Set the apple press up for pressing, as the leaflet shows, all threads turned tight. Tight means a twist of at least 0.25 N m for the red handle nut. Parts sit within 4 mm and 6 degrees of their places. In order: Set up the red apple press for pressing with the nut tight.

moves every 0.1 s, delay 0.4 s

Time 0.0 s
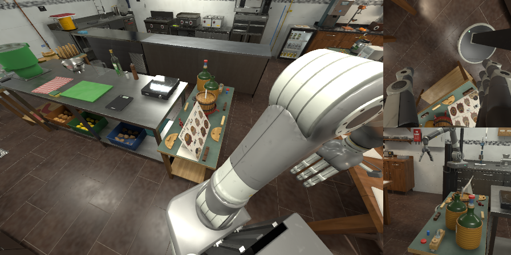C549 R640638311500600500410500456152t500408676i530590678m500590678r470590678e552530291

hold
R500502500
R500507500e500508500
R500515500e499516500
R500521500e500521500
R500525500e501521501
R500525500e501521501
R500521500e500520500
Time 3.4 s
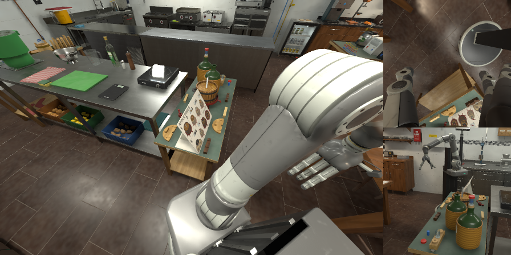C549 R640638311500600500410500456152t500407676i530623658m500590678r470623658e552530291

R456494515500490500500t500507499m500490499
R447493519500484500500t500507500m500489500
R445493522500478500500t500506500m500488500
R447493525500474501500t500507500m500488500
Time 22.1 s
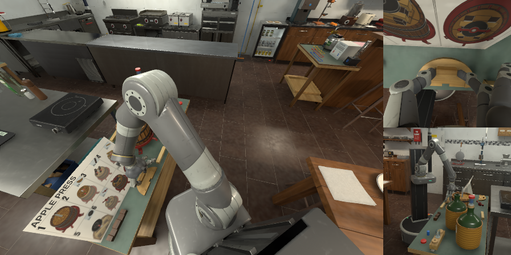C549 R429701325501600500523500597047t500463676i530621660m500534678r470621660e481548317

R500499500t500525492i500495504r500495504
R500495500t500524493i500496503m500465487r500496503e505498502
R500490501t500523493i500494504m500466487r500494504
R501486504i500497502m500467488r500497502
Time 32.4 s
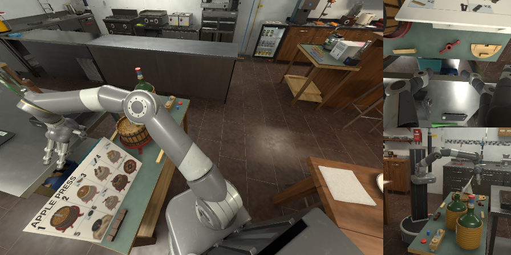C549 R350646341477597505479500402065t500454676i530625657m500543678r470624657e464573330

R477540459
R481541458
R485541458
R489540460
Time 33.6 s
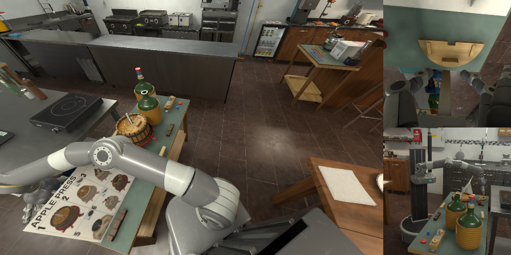C549 R328691294475597506480501402065t500454676i530625657m500543678r470624657e439599307

hold
R499504500
R499509499
R500514499500501500500
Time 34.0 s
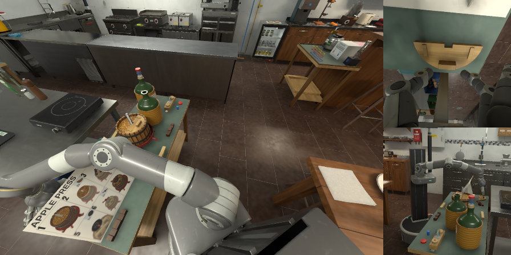C549 R328692293475597506480500402065t500454676i530625657m500543678r470624657e439599307

R500517500t500504500m500496500
R500515500t500512500m500488500
R500511500
R501505500t500501500m500499500
R501502500t500506499i500498501m500491498r500498501
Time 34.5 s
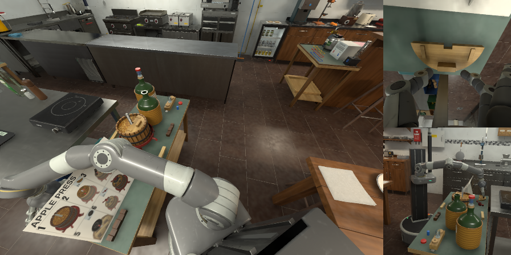C549 R328697293475597506479500402065t500454676i530625657m500543678r470624657e438602307

Rt500515496i500495504m500476493r500495504
Rt500527492i500493506m500461485r500493506
Rt500527491i500493505r500493505
R500499500t500527491i500494504m500462485r500494504
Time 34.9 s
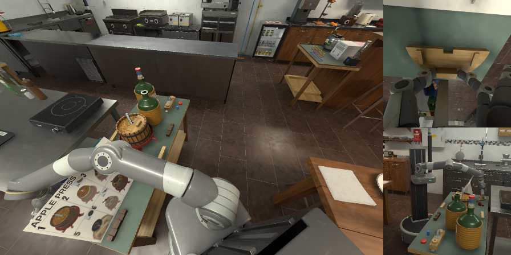C549 R328701293475597506479500402049t500462676i530624657m500535678r470624657e437604307

R500495500t500525492i500495503m500464486r500495503
R500490501m500465486e502498504
R501487504t500524493i500502498m500465487r500502498
R502486510m500466487
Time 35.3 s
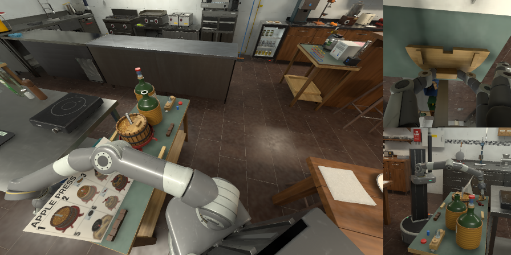C549 R328701293475597506479501402043t500465675i530612668m500531677r470612668e437604306

R502481520t500523493
R503476530m500467487
R506471540
R508466546
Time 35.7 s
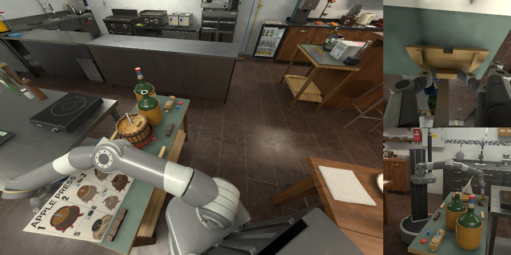C549 R328697294475597506479500402043t500465675i530603673m500531677r470603673e439602309

R509462549
R510461549
R513461549t500522493m500468488r500506496
R516461547
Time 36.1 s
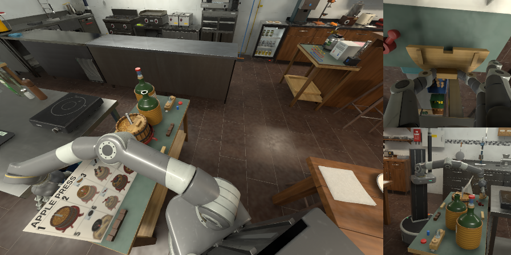C549 R330686309475597506479501402043t500465675i530602674m500531677r470602674e444595316

R519463547500501500500
R522465547e519487521
R525468548e522487521
R528471549
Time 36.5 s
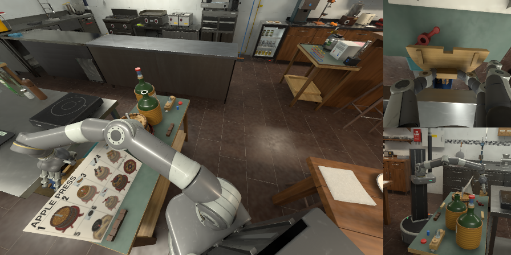C549 R335669331475597506479500402043t500465675i530602674m500531677r470602674e451588324

R532475548
R535479548
R537483548
R538487548500501499500
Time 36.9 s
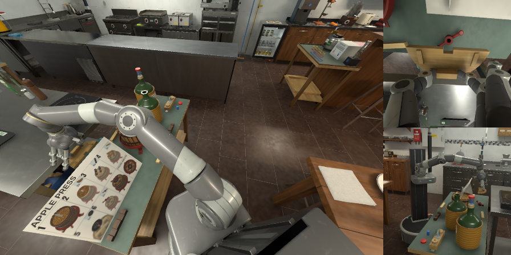C549 R345655352474596506478500402043t500465675i530602674m500531677r470603673e461581333

R539492549e528497520
R539496549e528500520
R537501546
R533502540
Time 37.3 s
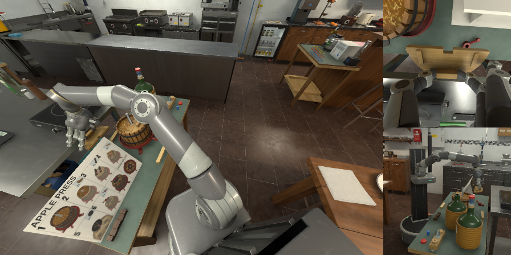C549 R360646373474596506478500402043t500465675i530602674m500531677r470603673e474575341

R527504533
R521506526
R514506516
R507505509
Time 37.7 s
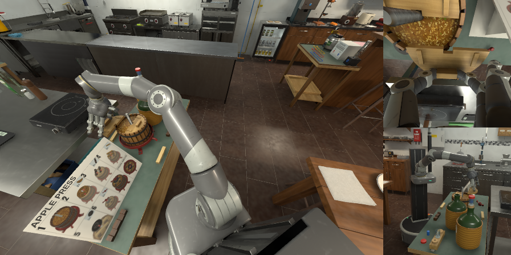C549 R376645394475597506478500402043t500465675i530602674m500531677r470603673e485576349

R503502503
hold
hold
R500499500
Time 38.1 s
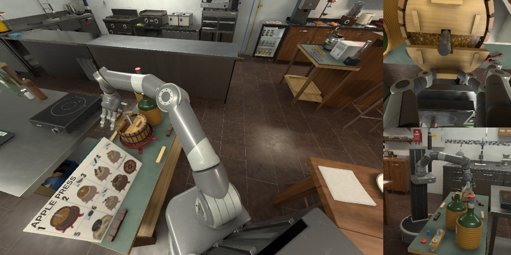C549 R385648404475597506478500403043t500465675i530602674m500531677r470603673e488577352

hold
R502500499
R504500499
R506499499500500499500
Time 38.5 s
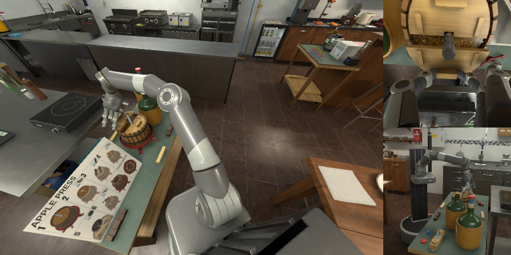C549 R385648405475597506478500403043t500465675i530602674m500531677r470603673e488577352

R508499499499500498500
R507501498
R505504499
R502506500
R501508500
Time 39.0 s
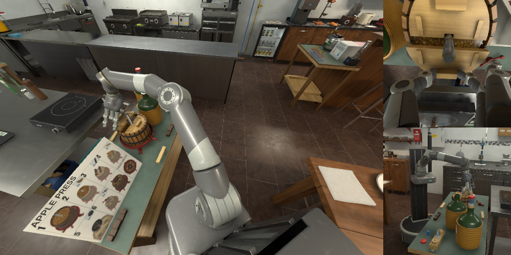C549 R387648404476597506478500403043t500465675i530602674m500531677r470603673e490576352

R500509499
R500509500
R500509500
R501508500
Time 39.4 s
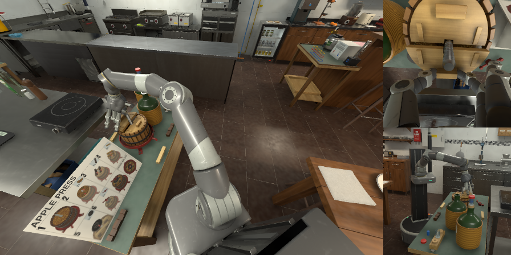C549 R388651404477597505478500403043t500465675i530602674m500531677r470603673e491576353

R501506500
R500504500
hold
hold
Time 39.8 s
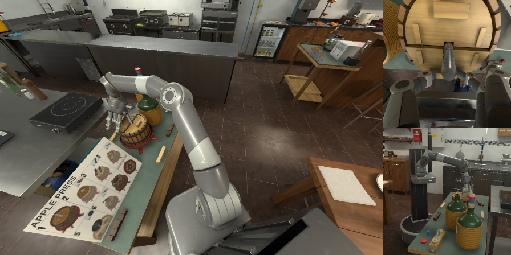C549 R388655404477597505478500403043t500465675i530602674m500531677r470603673e491577354

hold
Rt500511497i500501500m500483495r500503499
R500500500t500499500m500499500r500501500
Rt500498500m500501500
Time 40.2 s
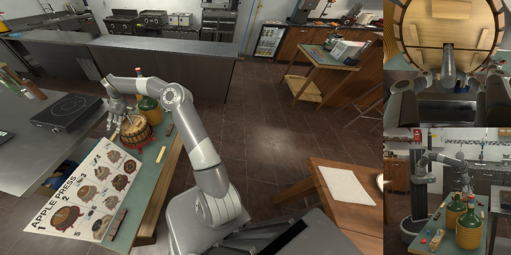C549 R388656404477597505478500403043t500465675i530603673m500531677r470603673e491578354

R500499500t500498500m500502500
R500495500t500497500i500499501m500503500
R500489500t500496500i500506496m500505500r500506496
R500478500500501500500t500496500i500511492r500508495
R501468499500504499500i500512492m500503500r500515489
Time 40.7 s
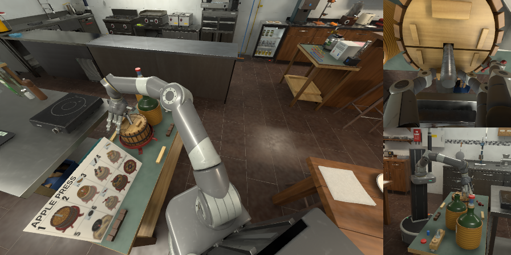C549 R388656404477597505478500403047t500463675i530604673m500533678r470604673e491577354

R503459496499512497500i500517487r500511492e493486487
R506454492498521495500t500496500m500505500r500514489e488485483
R509455488497527493500t500487501i500509493m500513501r500512490e486483479
R512460483496531493500t500496501i500505496m500505501r500509493e486483479
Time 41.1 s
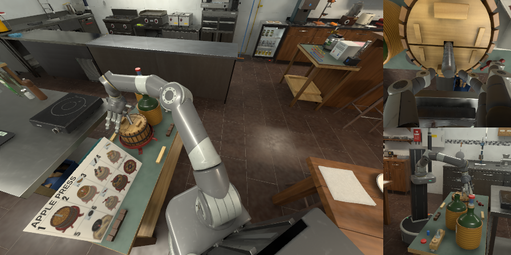C549 R388649404477597506476500403055t500459675i530607671m500538678r470607671e490574351

R517466479495533493500t500490500i500504496m500509500r500505496e492483481
R522472475494533493500t500496500m500503500r500504496
R525481472494530494500t500488500i500503497m500511500
R526491471494525496500t500482500i500505496m500517500r500503497
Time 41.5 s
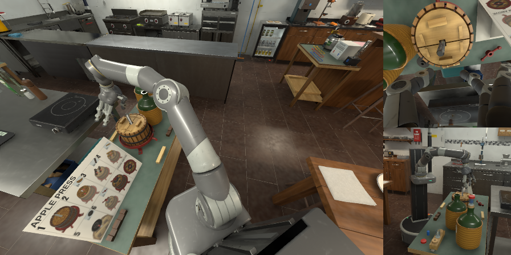C549 R392630400487599508446500416071t500452676i530621660m500546678r470620661e486566343

R524500474495517497500t500477500m500524500r500503497
R520506479497510498500t500476500i500503497m500526499
R512508486498505499500t500484500
R507507492t500489500
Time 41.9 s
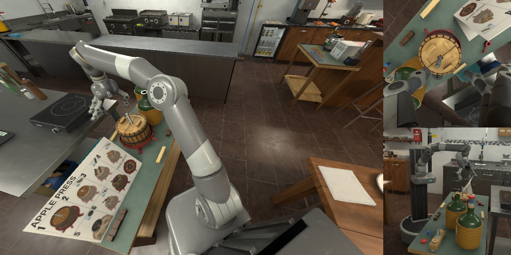C549 R402619389498600504414500450087t500444676i530621660m500554679r470621660e490557337

R503505497t500492500r500503497
R501502499t500494499
Rt500498499
Rr500503497
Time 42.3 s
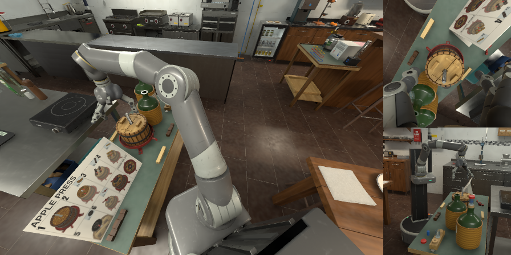C549 R409621381500600500407500463140t500419676i530625657m500582678r470621661e497551334

B500500499
Rr500503497 B499500493
Rr500503497 B496500482
Rr500503497 B492500470
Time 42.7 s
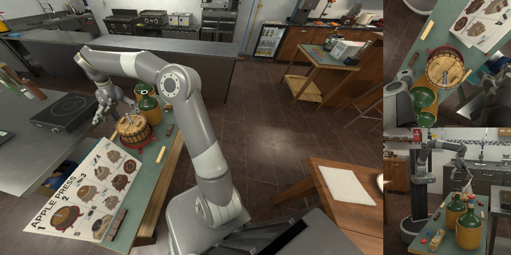C549 R409622380500600500407500462146t500414676i530625657m500583678r470620662e497551334

R502499501500501500500r500503497 B489500460
B486500452
R500500501r500505496 B484501444
R501500501r500506495 B483501437
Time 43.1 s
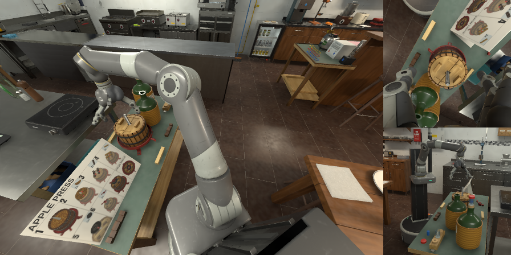C549 R409623380500600500407500462146t500414676i530625657m500584678r470617663e498551334

Rr500505496 B482501433
Rr500505496 B481501430
Rr500505496 B481501430
Rr500505496 B482501432
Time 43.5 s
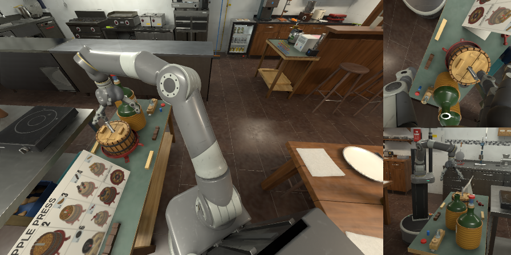C549 R409622380500600500407500463146t500414676i530625657m500584678r470617664e499551335

R500500500 B484501436
B486501442
Rr500502498 B487501449
B490501459
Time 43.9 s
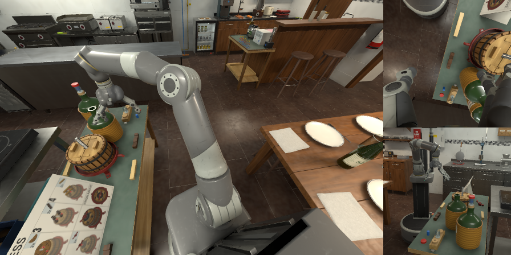C549 R409622380500600500407500463146t500414676i530625657m500584678r470622659e499551334

R499500499 B493500471
B496500482
R499500499 B500500491
B507500496
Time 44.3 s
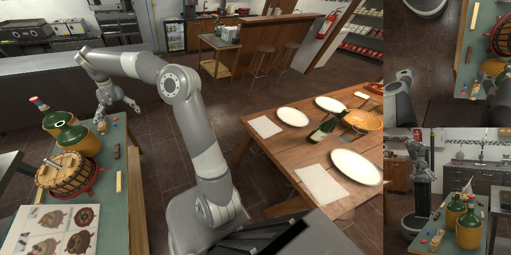C549 R410622380500600500407500463146t500414676i530625657m500584678r470623659e498551334

B517500496
R499501501 B527500494
B536500491
R500501501 B544499490
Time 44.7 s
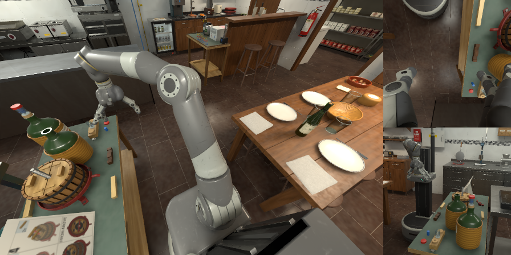C549 R409622380500600500407500463146t500414676i530625657m500584678r470623659e497551335

B551499490
B557499493
B562499494
B566498494
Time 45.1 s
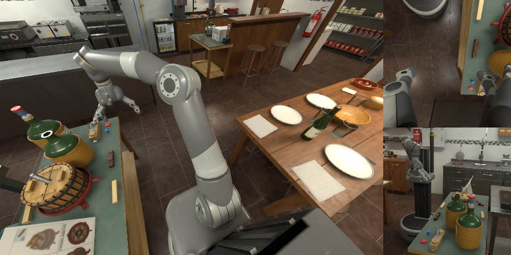C549 R409622380500600500407500463146t500414676i530625657m500584678r470623659e496551337

B567498495
B567498498
B565499499
B563499499
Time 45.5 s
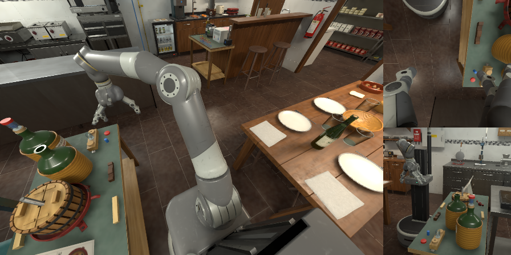C549 R409622380500600500407500463146t500414676i530625657m500584678r470623659e495551338

B558499499
B552499500
B544499501
B536499501
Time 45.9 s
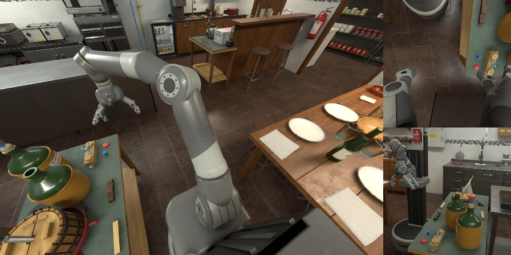C549 R409622380500600500407500463146t500414676i530625657m500584678r470623659e495551337

B527499502
B517499502
B507499502
B502499504
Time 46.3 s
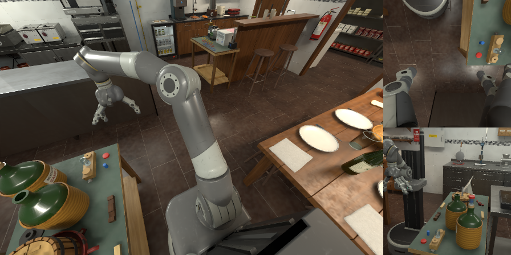C549 R409623380500600500407500463146t500414676i530625657m500584678r470623659e496551336

B500499509
B501499515
B502499522
B503499529
